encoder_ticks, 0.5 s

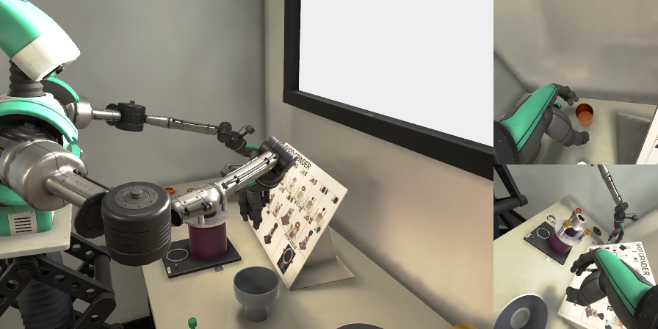R joints 74 59 -69 92 111 -75 -62, 483 -209 201, 0 0 -100, 0 100 0, 30, tips 15 24 124, 24 69 125, 6 70 125, -10 40 66, -22 39 59. L joints 76 37 -83 57 58 -38 71, 725 251 117, 21 -39 -89, -87 -49 1, 66, tips 15 -6 124, 23 -87 125, 6 -87 125, -10 -40 66, -21 -39 59. Torso joints 276. Base. Camera 172 -972 651, 34 87 -35, 93 -37 -2
2889,2718,1268,3099,3315,1196,1339,30,15,24,124,24,69,125,6,70,125,-10,40,66,-22,39,59,2914,2465,1108,2695,2707,1621,2855,66,15,-6,124,23,-87,125,6,-87,125,-10,-40,66,-21,-39,59,276,0,0,2048

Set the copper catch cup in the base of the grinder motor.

2888,2718,1268,3099,3315,1196,1338,29,15,24,124,23,69,125,6,69,125,-10,40,66,-21,39,59,2908,2349,1090,2570,2530,1580,3164,66,15,-6,124,23,-88,125,6,-88,125,-10,-40,66,-21,-39,59,277,0,0,2048
